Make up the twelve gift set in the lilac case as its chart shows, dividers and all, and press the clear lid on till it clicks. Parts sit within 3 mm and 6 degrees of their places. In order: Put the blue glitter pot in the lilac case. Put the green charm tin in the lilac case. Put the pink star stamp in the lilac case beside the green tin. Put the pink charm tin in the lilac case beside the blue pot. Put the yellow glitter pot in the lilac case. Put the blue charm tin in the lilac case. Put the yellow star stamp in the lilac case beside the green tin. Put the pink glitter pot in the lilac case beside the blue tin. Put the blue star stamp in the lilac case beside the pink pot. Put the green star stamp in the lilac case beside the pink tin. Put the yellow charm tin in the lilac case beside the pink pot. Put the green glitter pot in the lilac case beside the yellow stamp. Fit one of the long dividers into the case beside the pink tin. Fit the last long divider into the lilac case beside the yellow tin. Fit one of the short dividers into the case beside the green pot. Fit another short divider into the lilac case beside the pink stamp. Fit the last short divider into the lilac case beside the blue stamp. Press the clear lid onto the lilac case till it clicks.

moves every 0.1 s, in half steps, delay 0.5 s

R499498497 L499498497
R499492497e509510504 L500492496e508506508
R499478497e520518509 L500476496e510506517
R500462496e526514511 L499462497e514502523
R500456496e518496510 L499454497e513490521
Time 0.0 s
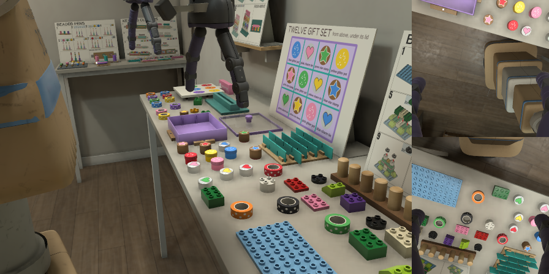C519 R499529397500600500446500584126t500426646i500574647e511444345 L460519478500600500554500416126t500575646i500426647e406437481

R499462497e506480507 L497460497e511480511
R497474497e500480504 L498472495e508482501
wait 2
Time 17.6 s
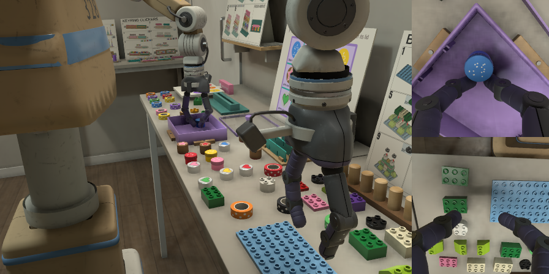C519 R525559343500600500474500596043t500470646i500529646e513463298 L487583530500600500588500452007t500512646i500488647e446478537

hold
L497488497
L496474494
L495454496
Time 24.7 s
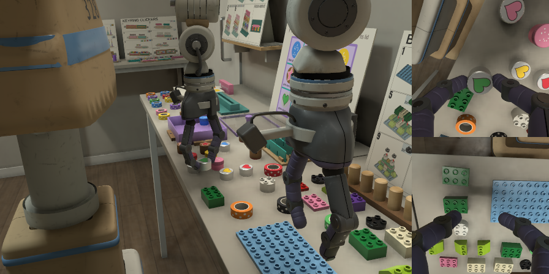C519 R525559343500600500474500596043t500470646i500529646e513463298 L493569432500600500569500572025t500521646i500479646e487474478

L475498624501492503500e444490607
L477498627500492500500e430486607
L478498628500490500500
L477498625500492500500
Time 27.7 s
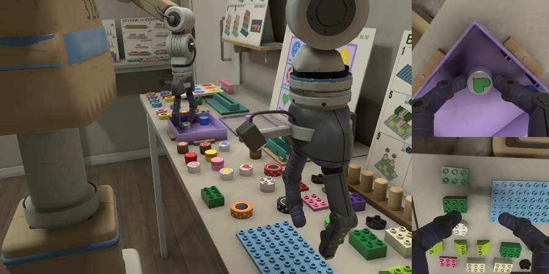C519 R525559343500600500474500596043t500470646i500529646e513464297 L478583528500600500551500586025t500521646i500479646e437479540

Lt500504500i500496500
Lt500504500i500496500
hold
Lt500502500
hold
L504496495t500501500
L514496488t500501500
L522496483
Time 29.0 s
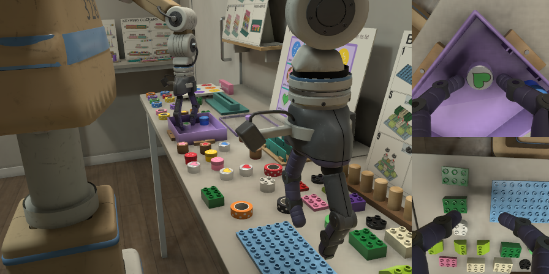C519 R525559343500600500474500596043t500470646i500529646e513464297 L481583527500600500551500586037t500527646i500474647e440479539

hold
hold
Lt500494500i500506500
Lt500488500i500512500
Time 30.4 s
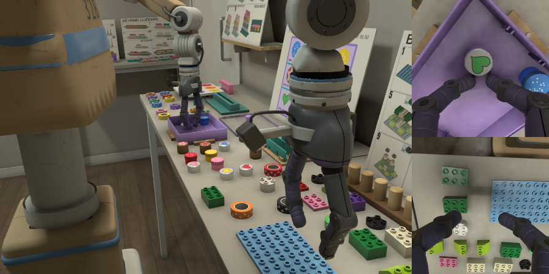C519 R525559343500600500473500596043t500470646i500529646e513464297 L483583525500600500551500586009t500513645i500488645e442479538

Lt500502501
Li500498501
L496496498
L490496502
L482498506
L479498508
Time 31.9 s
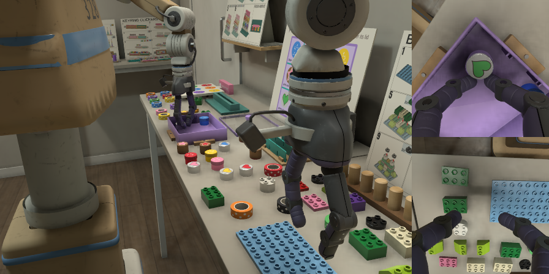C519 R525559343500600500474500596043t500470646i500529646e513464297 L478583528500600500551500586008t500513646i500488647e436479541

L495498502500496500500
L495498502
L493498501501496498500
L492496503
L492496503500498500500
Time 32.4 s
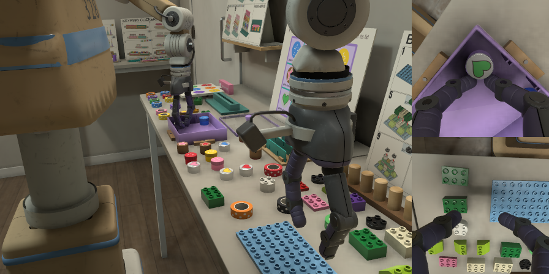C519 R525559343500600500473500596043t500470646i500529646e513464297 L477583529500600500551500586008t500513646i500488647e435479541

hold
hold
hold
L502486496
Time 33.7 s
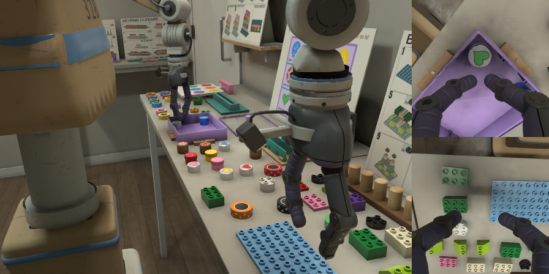C519 R525559343500600500473500596043t500470646i500529646e513464297 L476572529501600500548500588008t500513646i500488647e430475542

L506498372500560500500
L506498379498556499500
L504498399497548501500e582500446
L502498429497534501500e560498451
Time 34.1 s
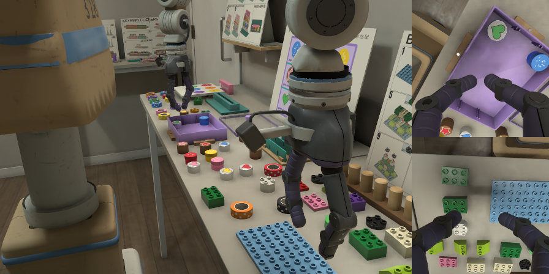C519 R525559343500600500474500596043t500470646i500529646e513464298 L476566516501600501566499575008t500513646i500488647e436471541

L499498462500518500500
hold
L497496501498500499500
hold
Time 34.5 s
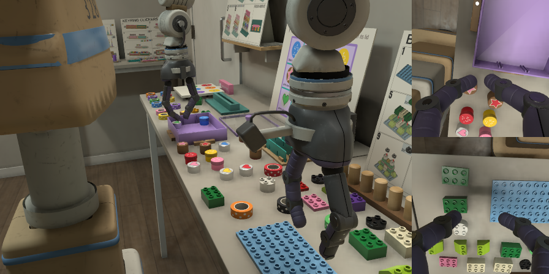C519 R525559343500600500473500596043t500470646i500529646e513463298 L478566491500600501591499542008t500513646i500488647e455472531

hold
L498498499
hold
L498508499500504500500t500512500i500487500
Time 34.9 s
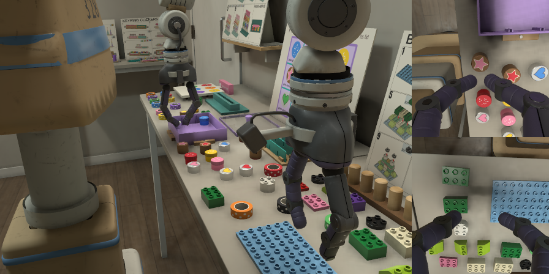C519 R525559343500600500473500596043t500470646i500529646e513463298 L478566481500600501596500526008t500513646i500488647e464471525

L498526499500510500500t500517500i500482500
L498542499500512500500
L496546500500510500500t500507500
L496542500
L497534501
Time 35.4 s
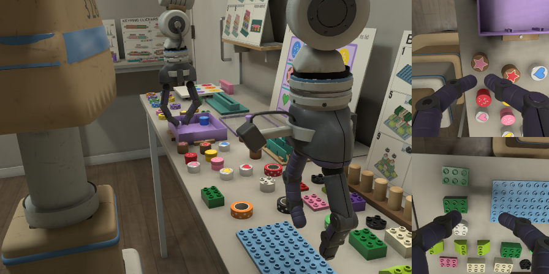C519 R525559343500600500474500596043t500470646i500529646e513463297 L479566481500600500596500527009t500513646i500488647e463472525

L498528499
L497526501
L497520501
hold
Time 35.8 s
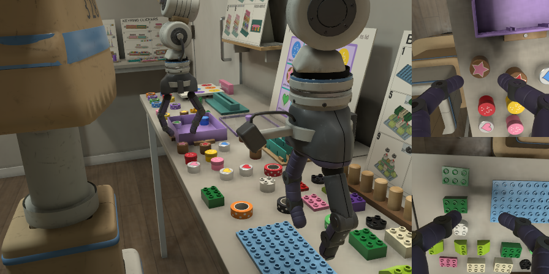C519 R525559343500600500474500596043t500470646i500529646e513463297 L478575481499600500598501519042t500529646i500471647e464479524

hold
hold
hold
hold
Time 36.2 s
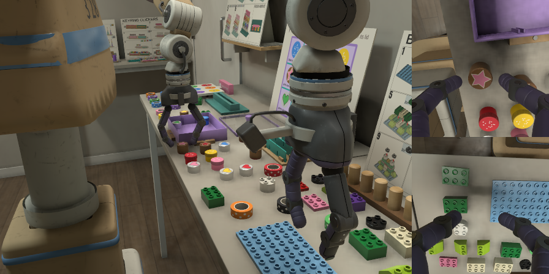C519 R525559343500600500473500596043t500470646i500529646e513463297 L478581481500600500598500519043t500530646i500471647e464482524

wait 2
L497498501t500495500i500505500
hold
Lt500495500i500505500
Lt500495500i500505500
Lt500495500i500505500
Lt500495500i500505500
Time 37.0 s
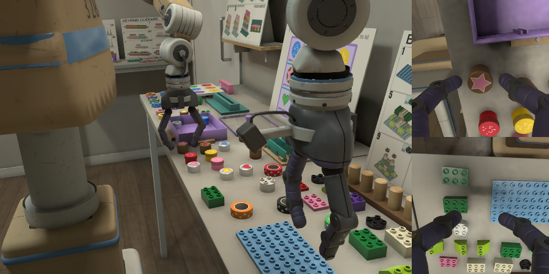C519 R525559343500600500474500596043t500470646i500529646e513463297 L478582481500600500598500519041t500529646i500471647e464483524

Lt500499500i500502500
Lt500495498i500508497
Lt500491497i500514495
Lt500489496i500516494
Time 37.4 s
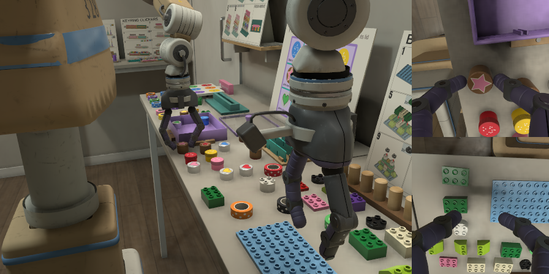C519 R525559343500600500473500596043t500470646i500529646e513463297 L478582481500600500598500519029t500523646i500477647e464483524

L498486499
L498462499t500489496i500516495
L498440504
L500428511e491446511
L501436529e476448520
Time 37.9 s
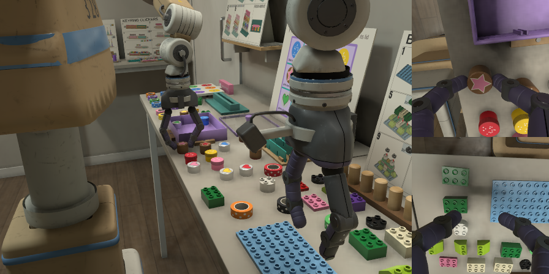C519 R525559343500600500473500596043t500470646i500529646e513463297 L478582481500600500598500519025t500521646i500479646e464483524

L502458551500498500500
L504478578500496500500
L507492601500494500500
L507496616502494501500
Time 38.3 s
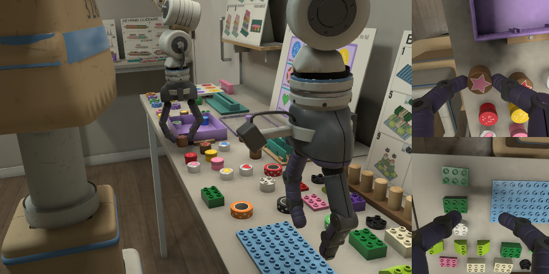C519 R525559343500600500474500596043t500470646i500529646e513463297 L478574482500600500598500519025t500520646i500479646e463476526

L507498621502494501500
L509498617
L507500605500496500500e464498513
L505512585501496498500e480502507
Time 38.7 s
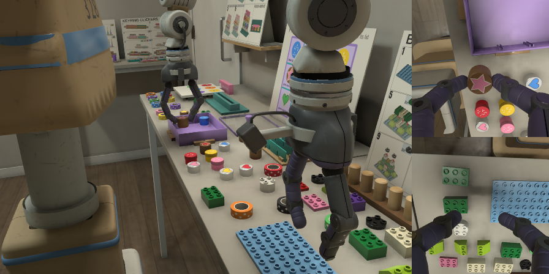C519 R525559343500600500473500596043t500470646i500529646e513463297 L479566491501600500598499521025t500520646i500479646e455471532

L506532563503496499500
L501548538
L499554517
L499548502
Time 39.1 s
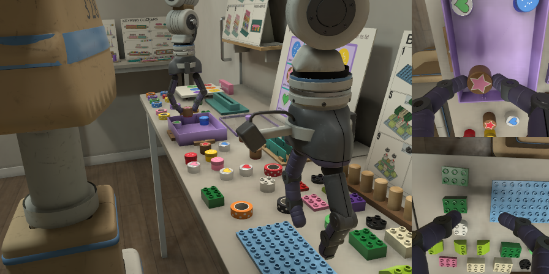C519 R525559343500600500474500596043t500470646i500529646e513464297 L482566518500600500597501524025t500520646i500479646e439471540

L499536497
L499520497
hold
hold
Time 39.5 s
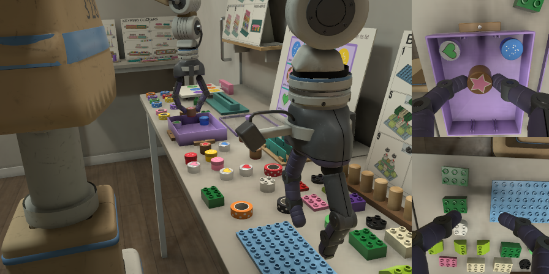C519 R525559343500600500474500596043t500470646i500529646e513463297 L483574530499600500596501527025t500520646i500479646e439475540

hold
hold
L498498499t500492497i500512496
Lt500497499i500504499
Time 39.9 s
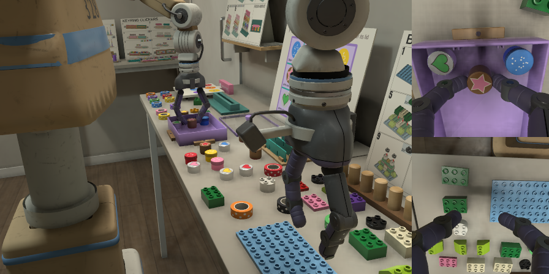C519 R525559343500600500473500596043t500470646i500529646e513463297 L483581530499600500596501527025t500520646i500479646e441478539

Lt500501500i500499500
Lt500503500i500497500
Lt500505500i500495500
hold
Lt500503500i500498500
Li500499500
L500498496t500501500
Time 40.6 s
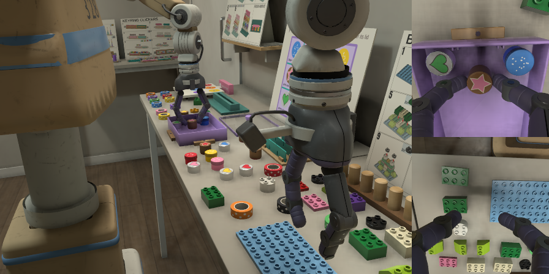C519 R525559343500600500474500596043t500470646i500529646e513463297 L483581530500600500596500527028t500522646i500477647e441478539

L502500486
L505504474
L506506470
L505504472
L502502481
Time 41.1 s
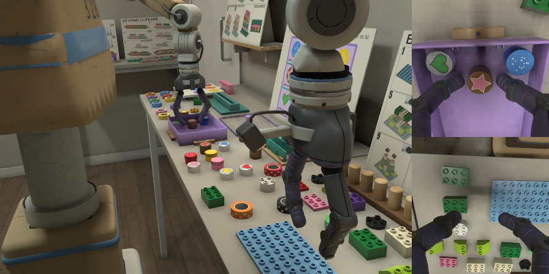C519 R525559343500600500474500596043t500470646i500529646e513463297 L483581530500600500596500527037t500527646i500474647e441478539

hold
hold
hold
Lt500488500i500512500
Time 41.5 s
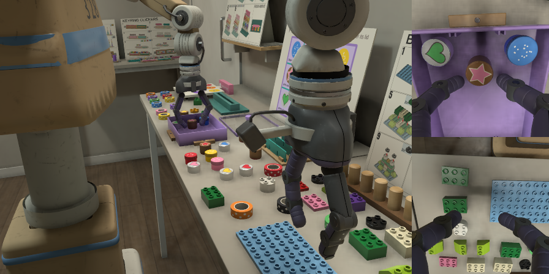C519 R525559343500600500474500596043t500470646i500529646e513463297 L484582525500600501596500527037t500527646i500473647e444479538

hold
Lt500488500i500512500
Lt500497499i500505498
Lt500494498i500510497
Lt500498499i500503499
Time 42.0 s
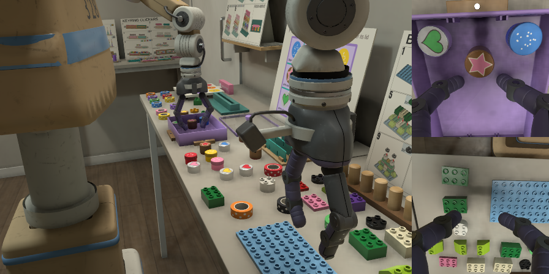C519 R525559343500600500473500596043t500470646i500529646e513463297 L484583524500600500596500527037t500527646i500474647e444479538

Lt500495499i500507498
Lt500503502i500496502
Lt500499500i500502500
Lt500502501i500497502
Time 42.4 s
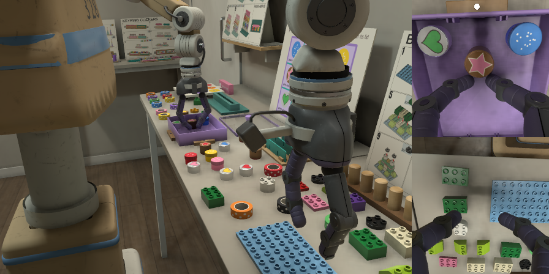C519 R525559343500600500474500596043t500470646i500529646e513463297 L485583524500600500596500527011t500514645i500487646e444479538

hold
L500496500500498500500t500501501
L498496506
L495496511
L493498517
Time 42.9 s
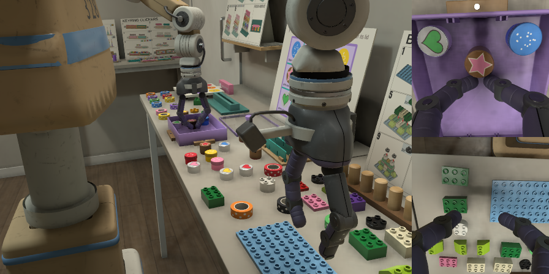C519 R525559343500600500474500596043t500470646i500529646e513463297 L484583524500600500596500527006t500512646i500489646e444479538

L491498520500498500500
L493498517
hold
L497496501501500498500
hold
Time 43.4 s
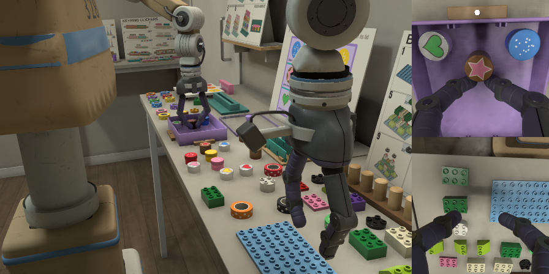C519 R525559343500600500473500596043t500470646i500529646e513463297 L484583526500600500596500528007t500512646i500489647e443479538

hold
L499498497
hold
hold
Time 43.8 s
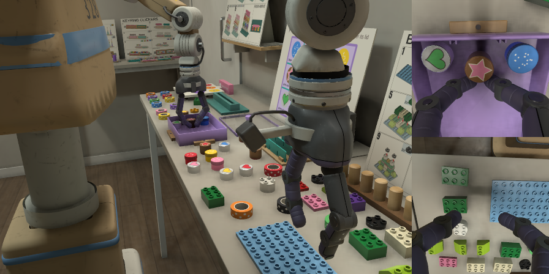C519 R525559343500600500474500596043t500470646i500529646e513463297 L483583528500600500596500528007t500512646i500489647e442479539

L499498497
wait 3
L497496503
L495496507
L493498510
L494498508
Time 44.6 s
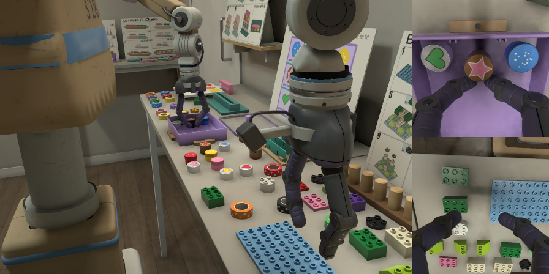C519 R525559343500600500473500596043t500470646i500529646e513463297 L484583528500600500596500528007t500512646i500489647e442479539

L496498505
hold
hold
L498496499
hold
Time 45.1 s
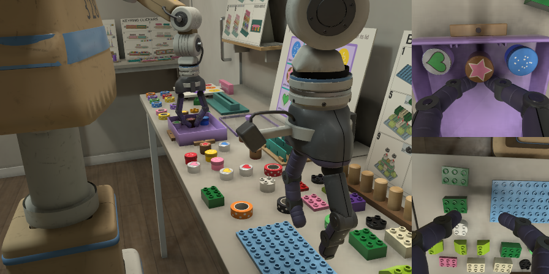C519 R525559343500600500473500596043t500470646i500529646e513463297 L483583530500600500596500528007t500512646i500489647e441479539

hold
hold
L497496501
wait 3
L498488495
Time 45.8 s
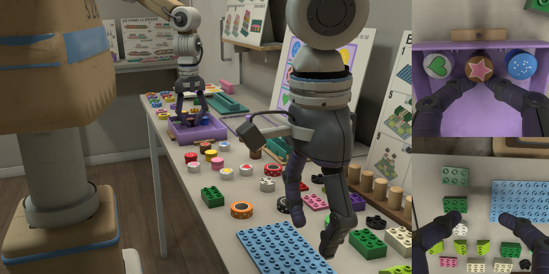C519 R525559343500600500474500596043t500470646i500529646e513463297 L483583530500600500596500528007t500512646i500489647e441479539

L499474493
L501454494
L501438494500502500500e496466505
L498432484499506502500
L499438467499510502500
